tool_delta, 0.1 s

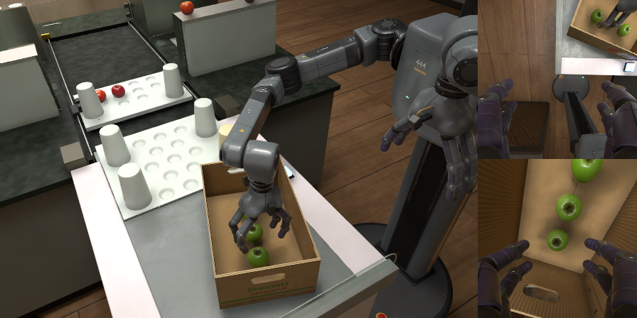R 24 840 645, -4 99 -11, 88 8 47, 98, tips 22 -59 176, 22 58 176, -22 58 176, -22 -58 176. L 372 534 587, 0 100 0, -48 0 88, 151, tips 22 88 176, 22 -88 176, -22 -88 176, -22 88 176. Camera 958, -3 65 76, 100 4 0

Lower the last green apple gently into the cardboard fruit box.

R500500447499500500502t500499500i500501500m500502500r500498500 L500500500
